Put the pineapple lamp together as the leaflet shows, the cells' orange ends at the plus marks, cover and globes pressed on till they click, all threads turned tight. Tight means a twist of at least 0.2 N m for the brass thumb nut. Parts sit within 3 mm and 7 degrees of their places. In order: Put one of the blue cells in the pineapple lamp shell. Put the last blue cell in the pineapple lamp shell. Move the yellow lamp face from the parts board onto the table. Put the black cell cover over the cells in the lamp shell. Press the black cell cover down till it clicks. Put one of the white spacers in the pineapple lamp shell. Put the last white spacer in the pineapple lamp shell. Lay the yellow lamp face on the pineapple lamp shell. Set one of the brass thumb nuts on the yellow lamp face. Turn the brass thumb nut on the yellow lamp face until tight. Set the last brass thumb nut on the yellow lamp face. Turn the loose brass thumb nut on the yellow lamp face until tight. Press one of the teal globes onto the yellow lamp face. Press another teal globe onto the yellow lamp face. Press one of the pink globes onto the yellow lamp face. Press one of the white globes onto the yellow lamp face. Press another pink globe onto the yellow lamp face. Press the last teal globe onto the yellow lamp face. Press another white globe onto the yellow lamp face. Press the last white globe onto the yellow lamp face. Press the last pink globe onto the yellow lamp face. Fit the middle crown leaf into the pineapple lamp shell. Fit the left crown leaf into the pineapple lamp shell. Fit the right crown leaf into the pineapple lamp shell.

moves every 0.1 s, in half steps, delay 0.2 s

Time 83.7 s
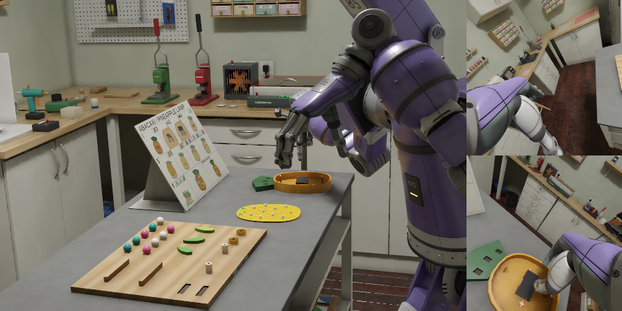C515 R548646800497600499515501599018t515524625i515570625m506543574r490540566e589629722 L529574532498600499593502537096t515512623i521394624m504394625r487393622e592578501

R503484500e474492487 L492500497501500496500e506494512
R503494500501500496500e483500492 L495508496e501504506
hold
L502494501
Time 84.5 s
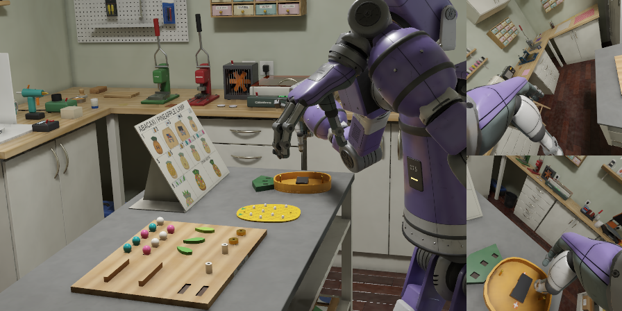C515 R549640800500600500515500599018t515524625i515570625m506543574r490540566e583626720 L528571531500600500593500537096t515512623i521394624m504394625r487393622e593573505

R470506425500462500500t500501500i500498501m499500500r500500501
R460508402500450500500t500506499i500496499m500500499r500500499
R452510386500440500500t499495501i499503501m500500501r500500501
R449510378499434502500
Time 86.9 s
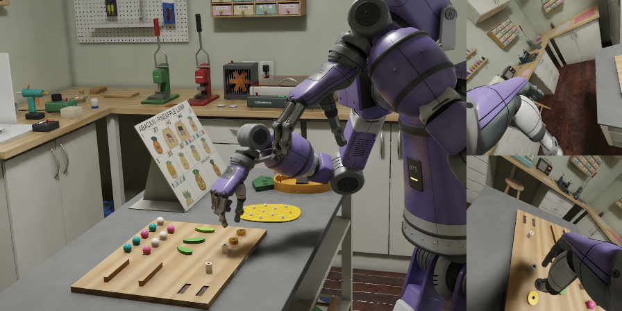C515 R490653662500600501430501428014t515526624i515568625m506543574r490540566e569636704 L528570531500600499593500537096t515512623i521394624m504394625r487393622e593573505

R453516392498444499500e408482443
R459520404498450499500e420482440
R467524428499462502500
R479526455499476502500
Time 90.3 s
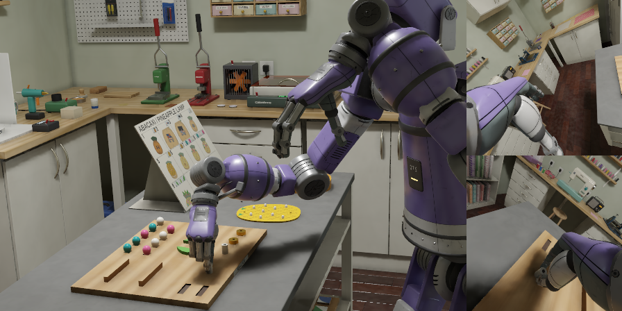C515 R477666630500600501481501402003t515533624i516558625m506544569r490540561e542632687 L528570531500600500593500537096t515512623i521394624m504394625r487393622e593573505

R503458510500504500500
R510446536500518500500m500500497r500501498
R521450570500536500500
R530462600498552499500e570514563
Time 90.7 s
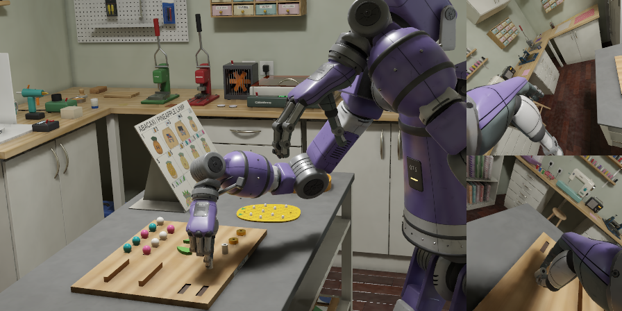C515 R477662630500600501480501402003t515533624i516558625m506544566r490541558e542632688 L528570531500600500593500537096t515512623i521394624m504394625r487393622e593573505

R538476619498562499500t502511497m500501499r500501499e590516563
R541492626500566500500e603514556
R541498632500568500500e607510546
R540500633501568498500e605508529
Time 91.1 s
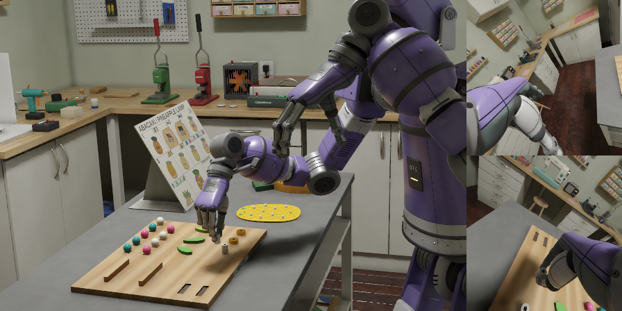C515 R482654646500600500454500411003t515533624i516558625m506544564r490542557e554634699 L528570531500600500593500537096t515512623i521394624m504394625r487393622e593573505

R542502635501568498500e599508517
R542502635501570498500e593506505
R543504636501570498500e585506496
R540500636501570498500
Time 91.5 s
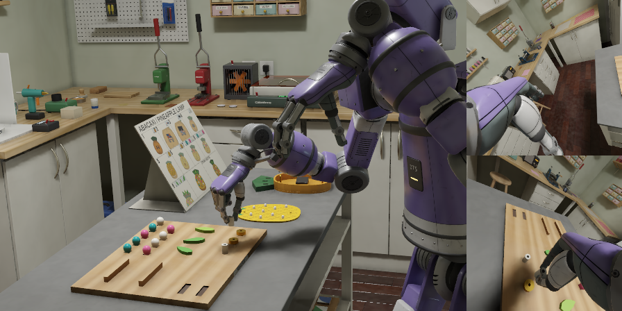C515 R491653675499600499415499447003t516533624i516558625m506545563r490543556e576636706 L528570531500600500593500537096t515512623i521394624m504394625r487393622e593573505

R542504635501570498500
R540504633501570498500
R542502635501570498500
R542502635501570498500
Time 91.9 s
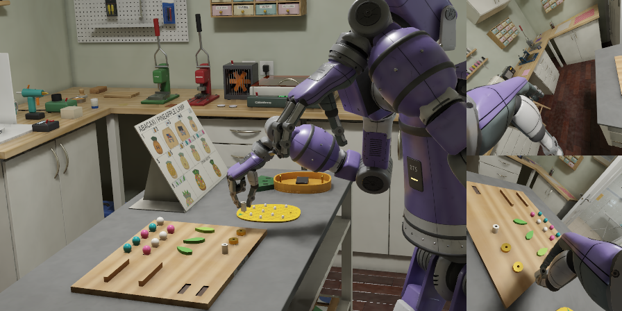C515 R500653703500600499400500493003t516533624i516558625m506545563r490543556e591636705 L528570531500600500593500537096t515512623i521394624m504394625r487393622e593573504

R541504632503568500500
R542504635501570498500
R541504632501570498500
R542502635501570498500
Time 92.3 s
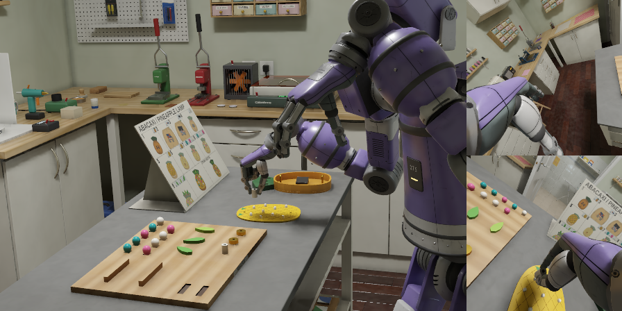C515 R509653731499600499409500542003t516533624i516558625m506545563r490543556e596637703 L528570531500600500593500537096t515512623i521394624m504394625r487393622e593573505

R542504635501570498500
R540504633501570498500
R542504635501572498500
R540504631501568498500
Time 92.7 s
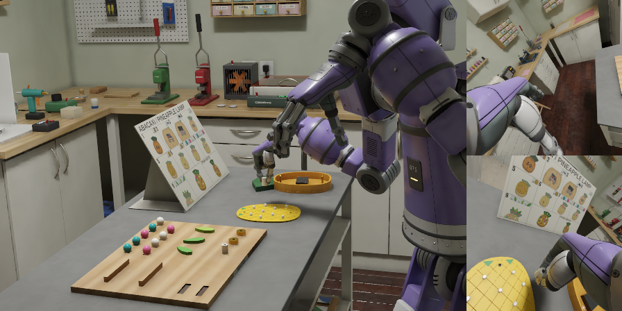C515 R517653758500600499439500579003t516533624i516558625m506545563r490543556e591636705 L528570531500600500593500537096t515512623i521394624m504394625r487393622e593573505

R539506628501566498500
R535510617501560498500
R533514607501556498500
R525522578503542500500
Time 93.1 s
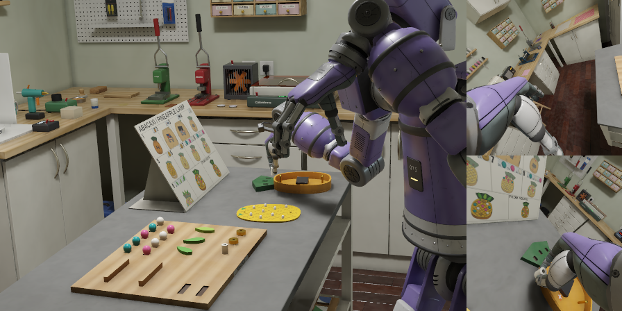C515 R526653785500600499483501599003t516533624i516558625m506545563r490543556e581632712 L528570531500600500593500537096t515512623i521394624m504394625r487393622e593573504

R516526551503528500500
R507520523501514498500
R501510508
hold
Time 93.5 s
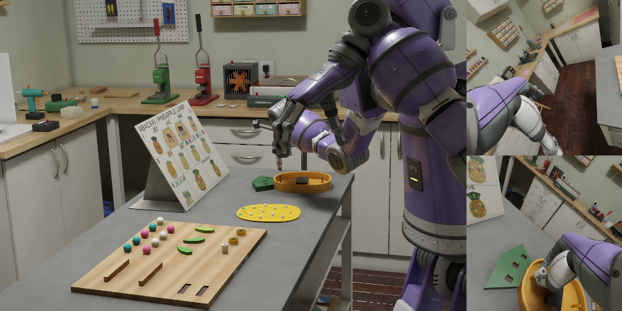C515 R531657802499600500514500599003t516533624i516558625m506545563r490543556e573626719 L528570531500600500593500537096t515512623i521394624m504394625r487393622e593573504

hold
Rt502512497i501489497r500501500
hold
hold
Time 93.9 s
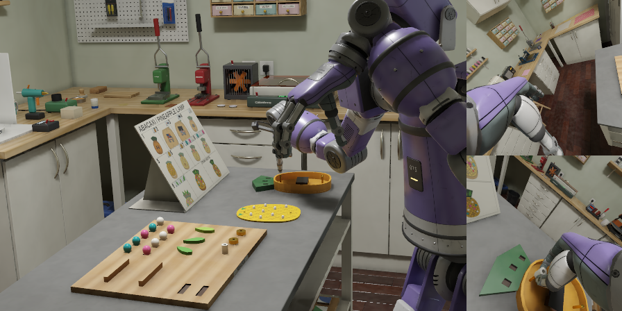C515 R532658803500600500517500599003t516533624i516558625m506545563r490543556e572626719 L528570531500600500593500537096t515512623i521394624m504394625r487393622e593573505

hold
hold
R500504500503500500500
R500508500504500498500
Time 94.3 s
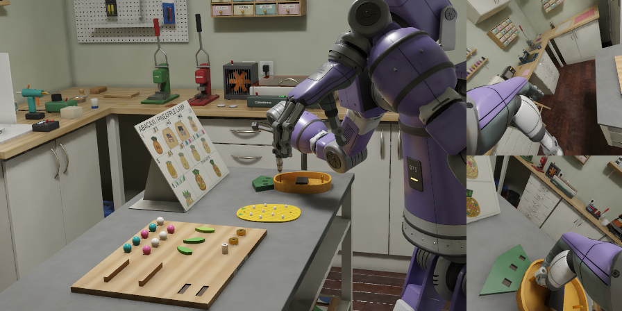C515 R532658803500600500517500599003t516534624i516559626m506545563r490544556e572626719 L528570531500600500593500537096t515512623i521394624m504394625r487393622e593573505

R501510498504500498500
R500510500
R500512500
R500512500
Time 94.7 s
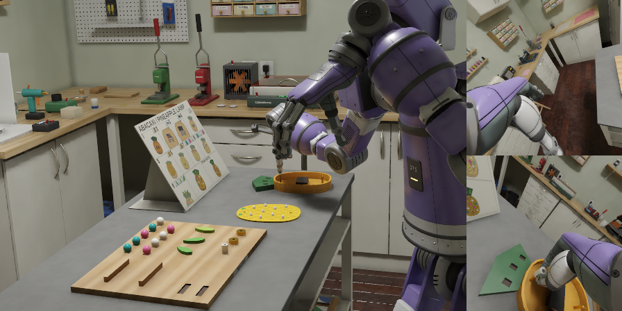C515 R532659803501600502517498599003t516534624i516559626m506545563r490544556e573627719 L528570531500600500593500537096t515512623i521394624m504394625r487393622e593573505

hold
hold
R500502500
hold
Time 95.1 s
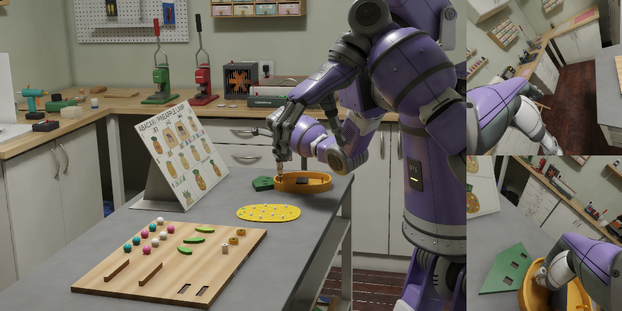C515 R532661803501600503517497599003t516534624i516559626m506545563r490544556e573627718 L528570531500600500593500537096t515512623i521394624m504394625r487393622e593573505

Rt500510496i502487495
R500506500
R500520500
R500532497
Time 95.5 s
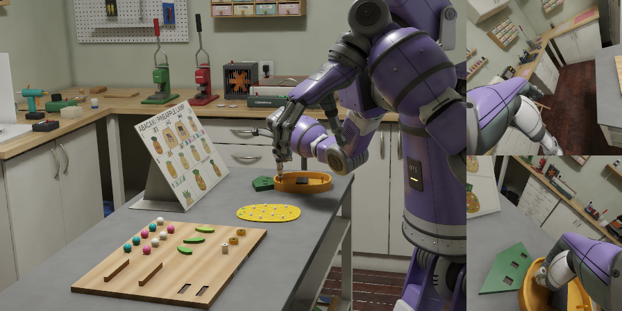C515 R532661803501600503517497599003t516534624i516558626m506545563r490544556e573627718 L528570531500600500593500537096t515512623i521394624m504394625r487393622e593573505

R500534497501500498500
R501526498
R500514500
hold
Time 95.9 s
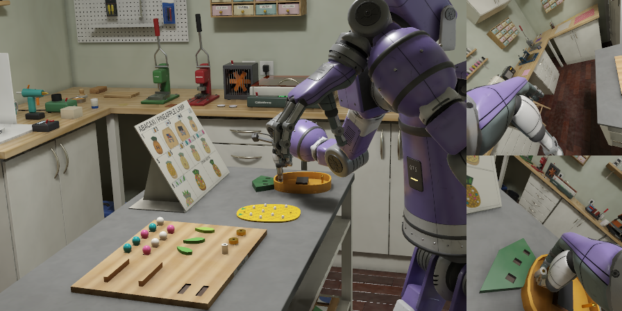C515 R532667803501600503517497599003t516533624i516558626m506545563r490544556e573628717 L528570531500600500593500537096t515512623i521394624m504394625r487393622e593573505

hold
hold
hold
Rt500508498i501491497
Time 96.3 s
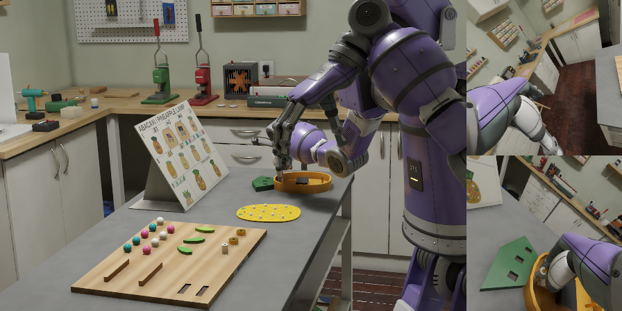C515 R532668803502600503516497599003t516533624i516558626m506545563r490544556e572628717 L528570531500600500593500537096t515512623i521394624m504394625r487393622e593573505

Rt500503499i500497499
Rt500499500i500501500
Rt500499500i500501500
Rt500498500i500501500
Rt500498500i499502500
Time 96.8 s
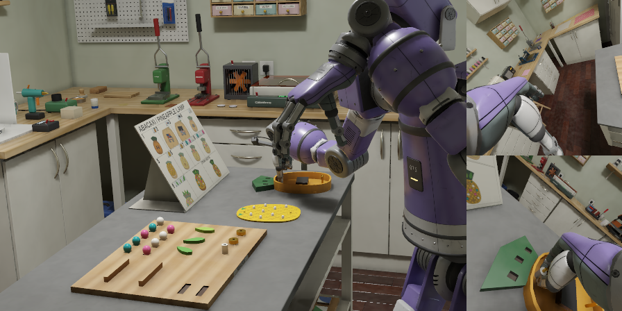C515 R532668803502600503516497599005t515532624i516559626m506545563r490544556e572628717 L528570531500600500593500537096t515512623i521394624m504394625r487393622e593573505

Rt500494500i499507499m500500502r500499502
Ri499508499m500499505r500498505
Rt500497501i500506500m500499503r500499505
Rm500498505r500499505
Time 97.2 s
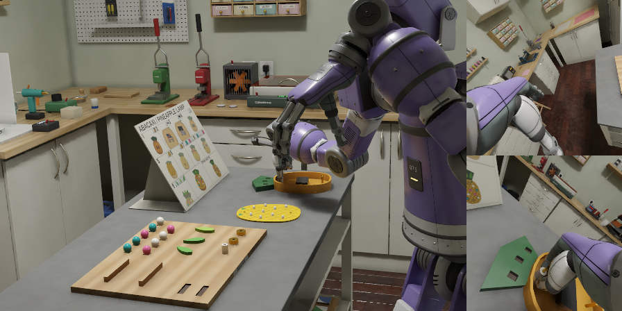C515 R532668803502600503516497599011t515528624i515564625m507545564r490543557e572628717 L528570531500600500593500537096t515512623i521394624m504394625r487393622e593573505

Rm500498504r500499505
R500496500m500499504
R500488500i500499500r500499503
R500472500m500500502
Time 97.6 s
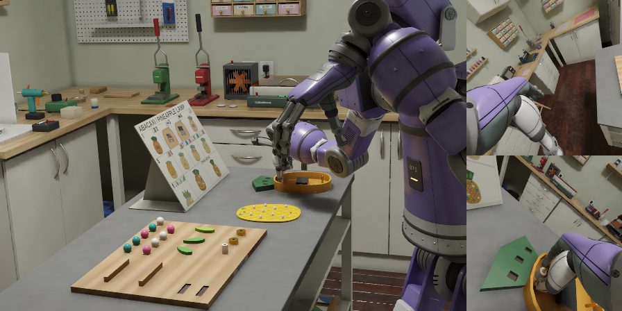C515 R532668803502600503516497599014t515526625i515569626m507542570r490541564e572628717 L528570531500600500593500537096t515512623i521394624m504394625r487393622e593573505

R498458493500496500500m500501502
R491448470500482500500
R483452438500466500500
R470462405499448502500m500501501
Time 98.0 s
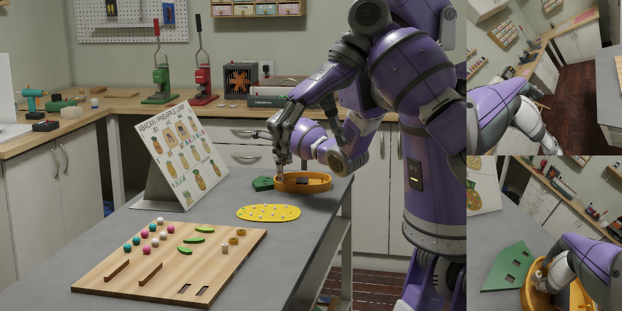C515 R531662802501600503514497599014t515526625i515568626m507542573r490540566e573628717 L528570531500600500593500537096t515512623i521394624m504394625r487393622e593573505

R464478385497436500500e559530460
R461490375498428499500e564524461
R458498365498422499500e564518464
R457500367497424500500
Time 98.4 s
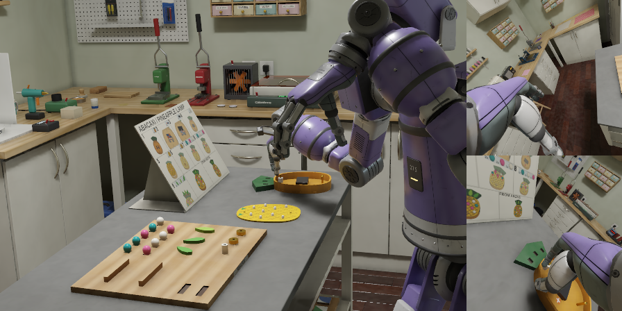C515 R525655782500600504477496597014t515526625i515568626m507543574r490540566e582633711 L528570531500600500593500537096t515512623i521394624m504394625r487393622e593573505

R457502367496424499500
R457502367497422500500
R458502365497422500500
R458500363497422500500
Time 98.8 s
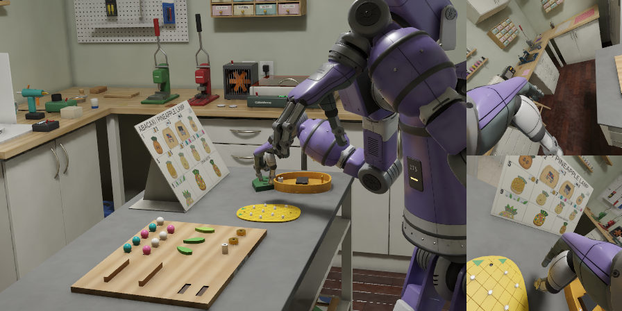C515 R517655758499600503435497576014t515526625i515568626m507544574r490540566e593636704 L528570531500600500593500537096t515512623i521394624m504394625r487393622e593573505

R456500366496424499500
R454502364496422499500
R456502366498422499500
R457500367498424499500
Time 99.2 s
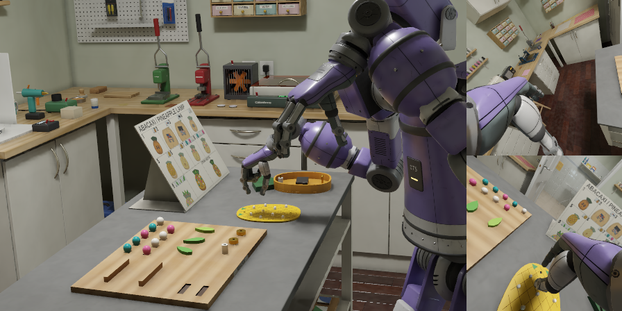C515 R507655727499600502403498525014t515526625i515568626m507544574r490540566e598635704 L528570531500600500593500537096t515512623i521394624m504394625r487393622e593573505

R457500367497424500500
R457500364497422500500e434494522
R457502367498424499500e418494517
R456500366498424499500e405492511
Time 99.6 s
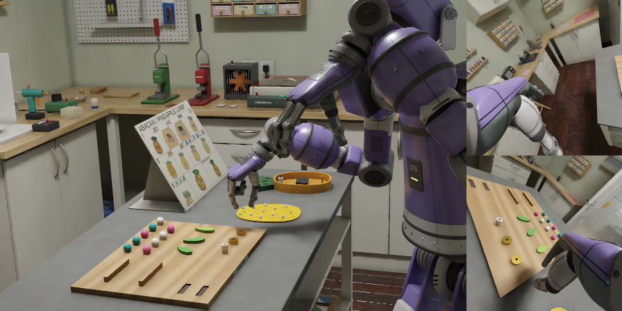C515 R499655700499600501404499471014t515526625i515568626m507544574r490540566e592633710 L528570531500600500593500537096t515512623i521394624m504394625r487393622e593573505

R458502373498428499500e401490503
R462506381498432499500e399490492
R466512392498438499500e406492480
R473518418497452500500
